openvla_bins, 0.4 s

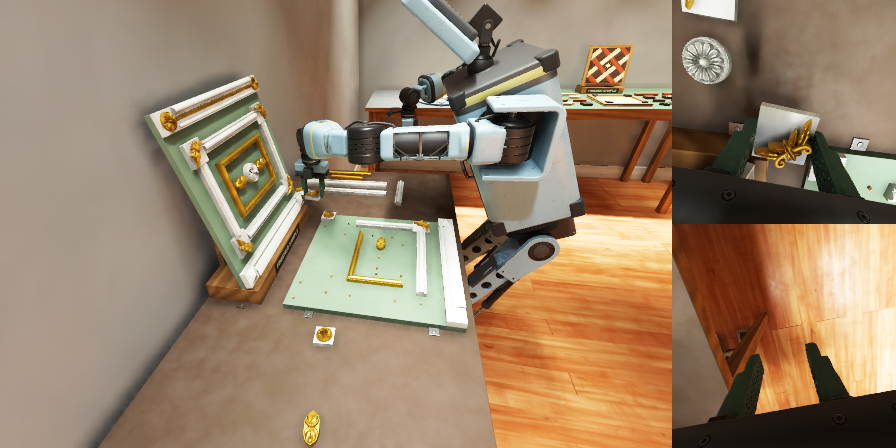R 329 -381 1528, 4 84 54, 18 -54 82, 44. L -81 -113 1193, 4 84 54, 95 13 -27, 53. Base. Camera 623, -5 -84 -54

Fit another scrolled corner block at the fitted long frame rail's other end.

128 128 128 128 128 128 103 177 147 73 128 126 126 100 128 128 128
